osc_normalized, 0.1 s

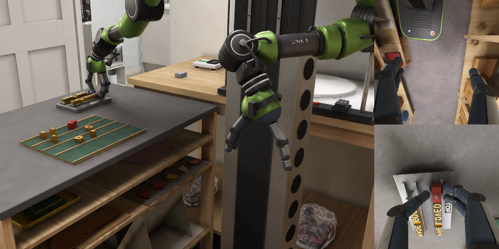R -7 -745 46, 2 3 -100, -18 98 3, 25, tips 0 -22 145, 12 21 147, -12 21 147. L 223 189 139, 0 0 -100, 0 100 0, 126, tips 0 75 145, 12 -74 147, -12 -74 147. Base. Camera 955 643 533, -69 -63 -36, -68 74 0

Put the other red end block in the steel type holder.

[-0.002, 0.002, 0.047, 0.000, 0.000, 0.000, 0.60, 0.000, 0.000, 0.000, 0.000, 0.000, 0.000, 0.000, 0.000, 0.000, 0.000, 0.000, 0.000, 0.000, 0.000, 0.000, -1.00, 0.000, 0.000, 0.000, 0.000, 0.000, 0.000, 0.000, 0.000, 0.000, 0.000, 0.000, 0.000]
